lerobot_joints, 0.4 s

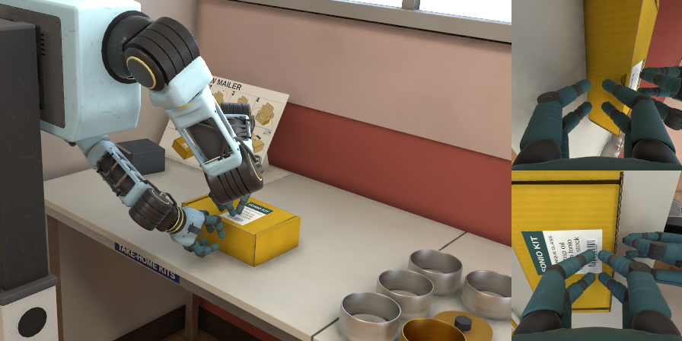R joints 29 11 -47 87 28 -99 -134, 443 -62 885, 0 0 -100, -100 2 0, 3, tips 19 -9 131, 19 9 131, -19 10 131, -19 -10 131. L joints 32 1 -106 78 -24 -84 -71, 375 -71 831, 83 -2 -56, 56 -1 83, 14, tips 19 15 131, 19 -15 131, -19 -15 131, -19 15 131. Torso joints 825. Base. Camera -642 -1048 1520, 72 60 -35, 66 -75 6
{"right_j1.pos": 28.6, "right_j2.pos": 11.1, "right_j3.pos": -46.6, "right_j4.pos": 86.8, "right_j5.pos": 28.0, "right_j6.pos": -99.1, "right_j7.pos": -133.7, "right_grip.pos": 2, "right_thumb_x.pos": 18.6, "right_thumb_y.pos": -9.5, "right_thumb_z.pos": 131.2, "right_index_x.pos": 18.6, "right_index_y.pos": 9.3, "right_index_z.pos": 131.0, "right_middle_x.pos": -18.6, "right_middle_y.pos": 9.8, "right_middle_z.pos": 131.1, "right_ring_x.pos": -18.6, "right_ring_y.pos": -9.7, "right_ring_z.pos": 130.8, "left_j1.pos": 31.8, "left_j2.pos": 0.7, "left_j3.pos": -105.7, "left_j4.pos": 78.0, "left_j5.pos": -23.8, "left_j6.pos": -83.9, "left_j7.pos": -71.0, "left_grip.pos": 12, "left_thumb_x.pos": 18.9, "left_thumb_y.pos": 14.8, "left_thumb_z.pos": 131.3, "left_index_x.pos": 18.6, "left_index_y.pos": -15.4, "left_index_z.pos": 131.2, "left_middle_x.pos": -18.6, "left_middle_y.pos": -14.7, "left_middle_z.pos": 131.0, "left_ring_x.pos": -18.6, "left_ring_y.pos": 15.1, "left_ring_z.pos": 131.4, "t1.pos": 825.1, "forward.pos": 0.0, "left.pos": 0.0, "turn_left.pos": 0.0}

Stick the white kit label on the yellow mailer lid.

{"right_j1.pos": 28.7, "right_j2.pos": 13.3, "right_j3.pos": -44.2, "right_j4.pos": 90.4, "right_j5.pos": 27.7, "right_j6.pos": -100.6, "right_j7.pos": -135.2, "right_grip.pos": 30, "right_thumb_x.pos": 18.6, "right_thumb_y.pos": -28.5, "right_thumb_z.pos": 131.2, "right_index_x.pos": 18.6, "right_index_y.pos": 28.3, "right_index_z.pos": 131.0, "right_middle_x.pos": -18.6, "right_middle_y.pos": 28.8, "right_middle_z.pos": 131.1, "right_ring_x.pos": -18.6, "right_ring_y.pos": -28.7, "right_ring_z.pos": 130.8, "left_j1.pos": 32.7, "left_j2.pos": 4.7, "left_j3.pos": -105.5, "left_j4.pos": 88.2, "left_j5.pos": -23.2, "left_j6.pos": -89.2, "left_j7.pos": -73.6, "left_grip.pos": 34, "left_thumb_x.pos": 19.0, "left_thumb_y.pos": 28.8, "left_thumb_z.pos": 131.3, "left_index_x.pos": 18.6, "left_index_y.pos": -28.4, "left_index_z.pos": 131.2, "left_middle_x.pos": -18.6, "left_middle_y.pos": -28.7, "left_middle_z.pos": 131.0, "left_ring_x.pos": -18.6, "left_ring_y.pos": 28.1, "left_ring_z.pos": 131.4, "t1.pos": 824.9, "forward.pos": 0.0, "left.pos": 0.0, "turn_left.pos": 0.0}
